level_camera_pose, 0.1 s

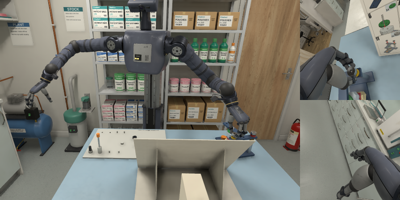R -676 430 1024, 0 100 0, -70 0 -71, 96, tips 15 -12 123, 21 106 124, 4 106 125, -13 107 122, -28 104 102. L 423 472 757, 0 100 1, -44 -1 90, 19, tips 14 -28 124, 24 -62 126, 6 -61 125, -10 -43 56, -22 -42 51. Base. Camera 615, 0 37 93, 100 -1 0
R331608506500600500430500429096t500500500i500500500m500500500r500500500l500500500 L606618439500600501456499590019t500500500i500500500m500500500r500500500l500500500 B500500500

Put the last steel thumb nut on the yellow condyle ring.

L606619440500600501498499600004t503482495i498512496m500506498l501501501
